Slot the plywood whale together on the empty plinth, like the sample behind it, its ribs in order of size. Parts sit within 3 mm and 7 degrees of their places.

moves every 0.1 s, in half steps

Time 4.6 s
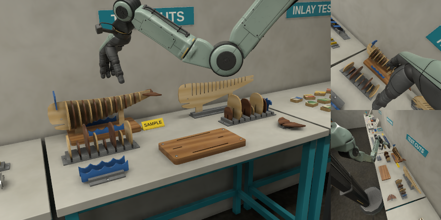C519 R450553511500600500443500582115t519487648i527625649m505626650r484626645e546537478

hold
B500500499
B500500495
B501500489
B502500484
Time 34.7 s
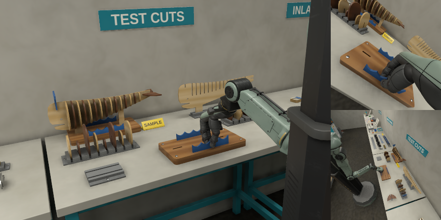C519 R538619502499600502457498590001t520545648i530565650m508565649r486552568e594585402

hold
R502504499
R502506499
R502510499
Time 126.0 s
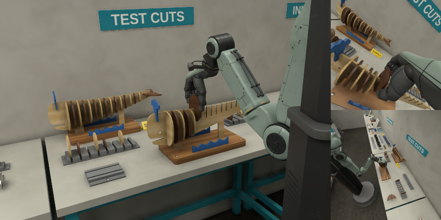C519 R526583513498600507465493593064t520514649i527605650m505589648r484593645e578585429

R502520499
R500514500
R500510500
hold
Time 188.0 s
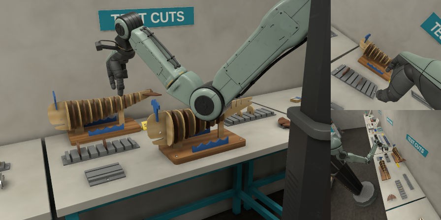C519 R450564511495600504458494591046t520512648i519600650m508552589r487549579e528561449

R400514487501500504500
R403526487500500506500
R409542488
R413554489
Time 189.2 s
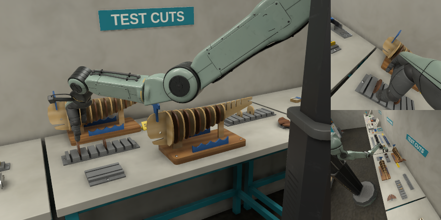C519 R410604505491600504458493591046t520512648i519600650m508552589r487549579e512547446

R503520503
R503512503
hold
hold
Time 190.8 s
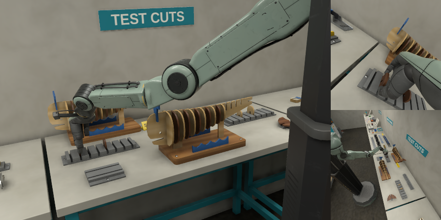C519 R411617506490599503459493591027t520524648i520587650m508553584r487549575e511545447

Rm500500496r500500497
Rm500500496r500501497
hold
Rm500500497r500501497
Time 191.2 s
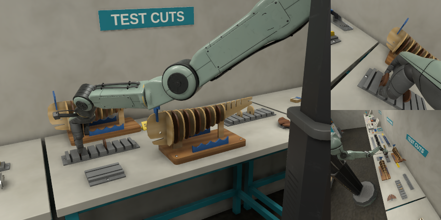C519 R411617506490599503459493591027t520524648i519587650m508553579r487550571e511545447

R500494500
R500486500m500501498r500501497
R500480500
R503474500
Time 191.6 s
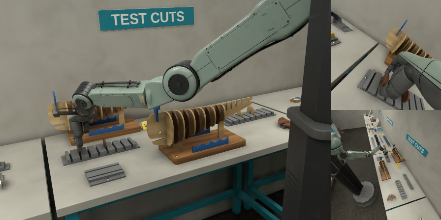C519 R411615506490599503459493591027t520524648i519587650m508553576r487551568e512546447

R517466504
R534460506
R548454507
R555448509
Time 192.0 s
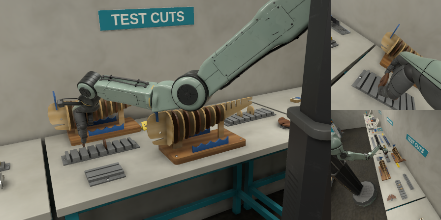C519 R417606507490599503459493591027t520524648i519587650m508554576r487551568e519554446

R560442510
R567438512
R576436512
R582434514
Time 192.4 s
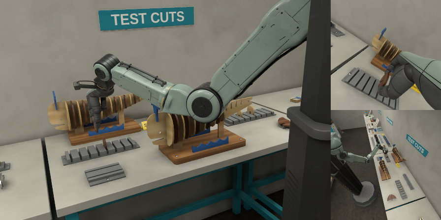C519 R432593509489599503459493591027t520524648i519587650m508554576r487551568e528563445

R585434515
R588438515500500497500
R591444515
R594448515
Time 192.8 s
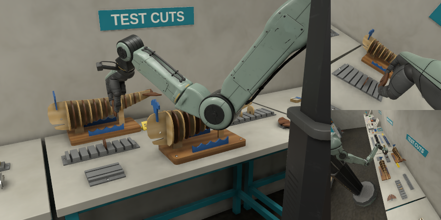C519 R451579512490599504458492591027t520524648i519587650m508554576r487551568e537568446

R595450517
R599458516
R603464518
R603474518
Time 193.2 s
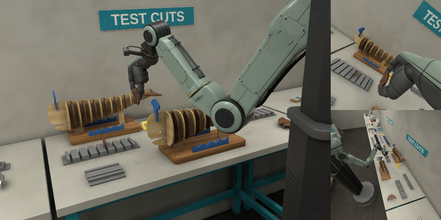C519 R473569515490599504458492591027t520524648i519587650m508554576r487551568e546572448

R605480519
R608490519
R609498518
R609502518
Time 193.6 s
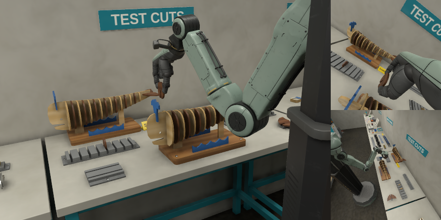C519 R496566519490599504458492591027t520524648i519587650m508554576r487551568e557576449

R609504518
R608506519
R606506518
R608506517
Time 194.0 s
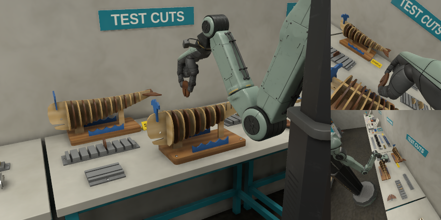C519 R520567523490599503458493591027t520524648i519587650m508554576r487551568e569580448

R608506517
R606508518
R602514516
R592518514
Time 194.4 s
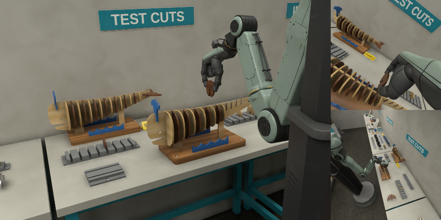C519 R544569526490599503458493591027t520524648i519587650m508554576r487551568e580582446

R578520513
R552518509
R528518505
R511514501
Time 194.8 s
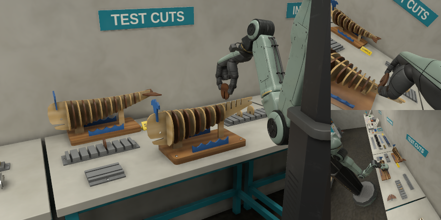C519 R556574528490599503458493591027t520524648i519587650m508554576r487551568e584583443

R504510502
R501504502
R500502500502500499500
hold
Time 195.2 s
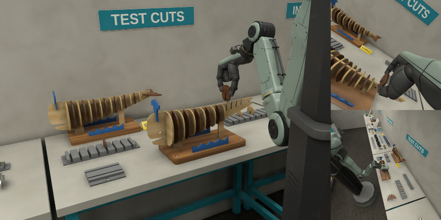C519 R557575528491599504458493591027t520524648i519587650m508554576r487551568e585583442

hold
R500504500497500500500
R500510500496500501500
R498514501
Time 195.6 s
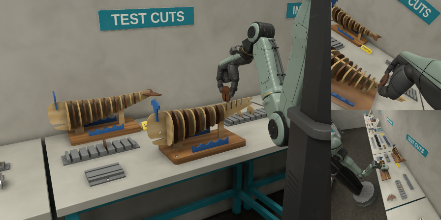C519 R557576528491600502458494591027t520524648i519587650m508554576r487551568e585583442

R500522500
R499534498
R499542498
R500540500
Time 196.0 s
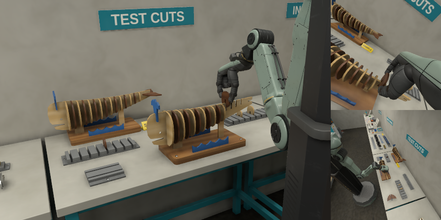C519 R557582528490600502458494591027t520524648i519587650m508554576r487551568e585584437

R500530500
R500520500
R500514500
R500510500
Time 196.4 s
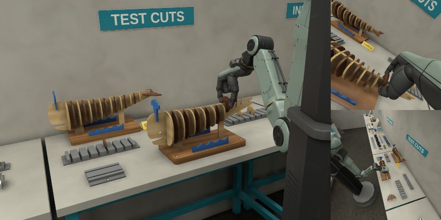C519 R557587528490600502458494591027t519524648i519587650m508554576r487551568e585585434

hold
hold
hold
R500514500499500498500
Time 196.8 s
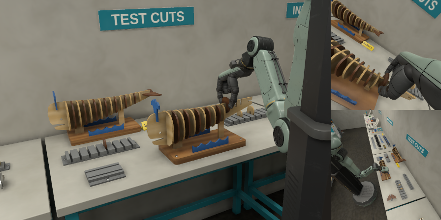C519 R557587528490600502458494591027t519524648i519587650m508554576r487551568e585585434

R500526500500502497500
R500530500
R502528499
R502522499
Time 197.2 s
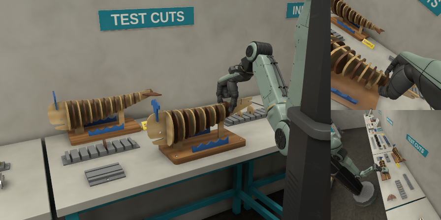C519 R557593528492600502459495591027t519524648i519587650m508554576r487551568e586585431

R500516500
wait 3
R500506500t502519496i503482496r500501500
R500504500t501507499i501494499
R500502500t500499500i500501500r500499500
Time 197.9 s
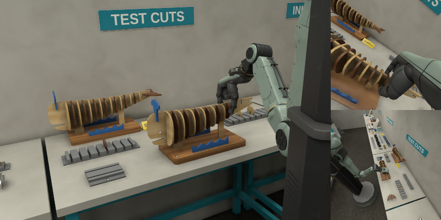C519 R557594528492600502459494591028t520524648i520588650m508554576r487552568e586585430

R500500500r500499500
R500492500t500499500
R503482503t500499500i500501500
R510468515t500497500i500502500
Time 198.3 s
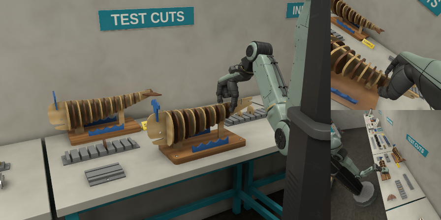C519 R557591529492600502459495591031t519521648i519589650m508554576r487550568e586585431

R520458530t500494500i500507500m500499504r500499503
R531448547t500493500i500508500m500499508r500499506
R540444560502500499500m500498509r500500508
R548454572m500500507r500499507
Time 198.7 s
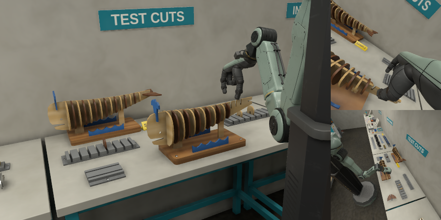C519 R565580540492600503459494591041t519515648i519597650m508552585r487550575e586582446

R551468577502500499500m500500505r500499506
R555486579502500496500
R557504580m500500502
R555522579503500497500
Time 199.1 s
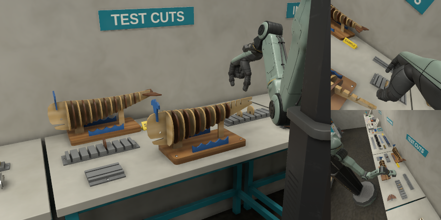C519 R577578558494600503459495591042t519514648i519598650m508552589r487548579e591576462

R554536577
R552546571503500497500
R551552570505500496500
R548558570
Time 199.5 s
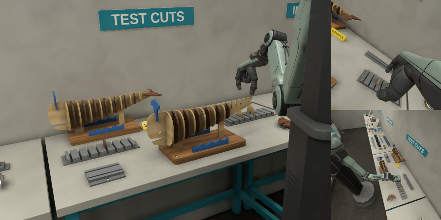C519 R589588574495600504458494590042t519514648i519598650m508552589r487549579e596571469

R547560568
R545562566503500497500
R541562565505500496500
R531556555
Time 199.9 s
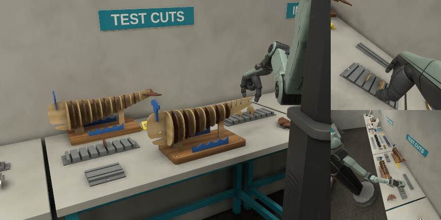C519 R599601589496600505457494590042t519514648i519598650m508552589r487549579e600565478

R521548540
R511534525
R504524515
R501516507
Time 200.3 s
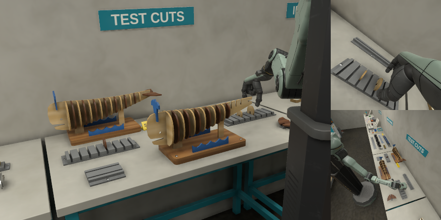C519 R602608594497600505458494590042t519514648i519598650m508552589r487549579e602561482

R500510503
hold
hold
hold
R499528498t500504500i500496500
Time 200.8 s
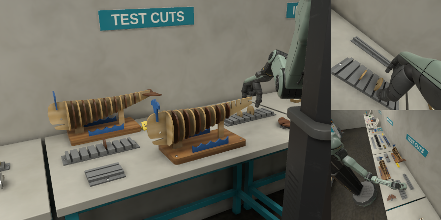C519 R602609594497600506458493590042t519514648i519598650m508552589r487549579e602561482

R499552498t500508500i500493500
R499548498t500510500i500490500
R500526500t500511500i500490500
R500512500t500510500i501490500
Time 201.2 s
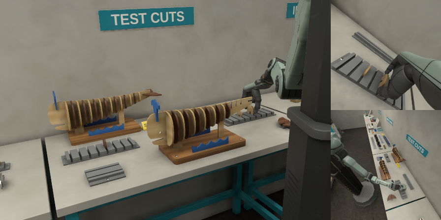C519 R601618594497600506458493590027t519524648i519588650m508552589r487549579e602561482

Rt500503500i500496500
Rt501505499i501492499m500500499r500500499
Rt502514497i503483496m500500497r500500497
Rt502523494i504476493m500500496r500500496
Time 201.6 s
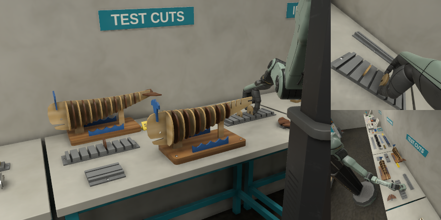C519 R601618594497600506458493590024t520526649i520585650m508552588r487549578e602561482

Rm500500496
Rt502525494i503475494m500500496r500500497
Rm500500496r500500497
Rm500500496r500500497
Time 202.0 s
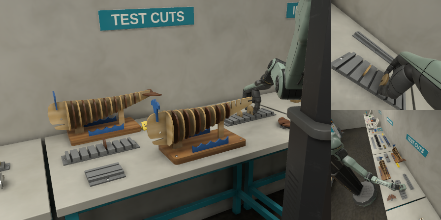C519 R601618594497600506458493590023t519526648i520584650m508552582r487549574e602561482

Rm500500496r500501497
R500500500i503477493m500500496r500501497
R500494500
R500488500i504476493m500501498r500501497
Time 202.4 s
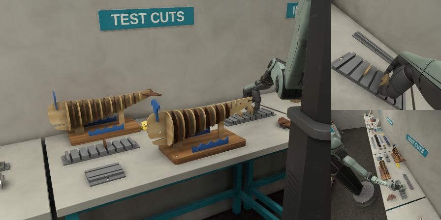C519 R601618594497600506458493590023t519526649i520584650m508552577r487550570e602561482

R500480500
R499474496
R489468483t503526493m500501499r499501499
R476460465
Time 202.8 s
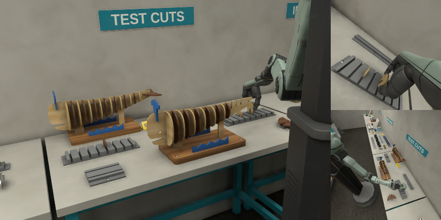C519 R600612593497600506458493590024t519526648i520584650m508553576r487551568e601563480

R463452450
R454446439500500500500
R448444434
R446444433
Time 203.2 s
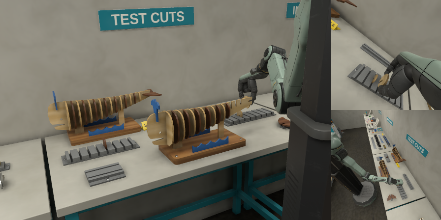C519 R591601580497600507458492590024t520526648i520584650m508554576r486551567e596571469

R445446431
R442446431
R442448431
R444448430
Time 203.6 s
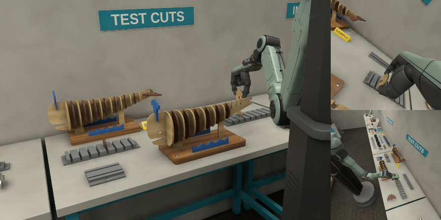C519 R579589565497600507458492590024t520526648i520584650m508554576r486551567e591576461

R444450427
R444450424
R447454422
R452462418
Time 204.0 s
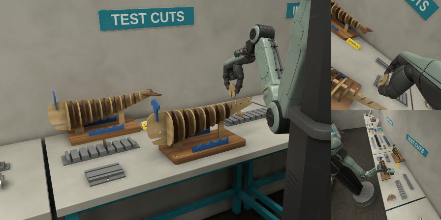C519 R567578548497600507458492590024t520526648i520584650m508554576r486551567e586579454

R466476422
R482490432
R493502451
R500506472
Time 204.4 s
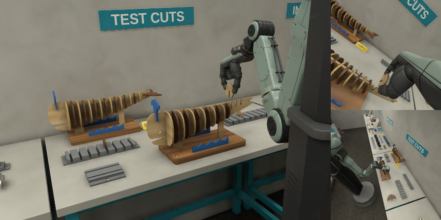C519 R562575533497600507458492590024t520526648i520584650m508554576r486551567e585582445

R503506485
R504506492
hold
hold
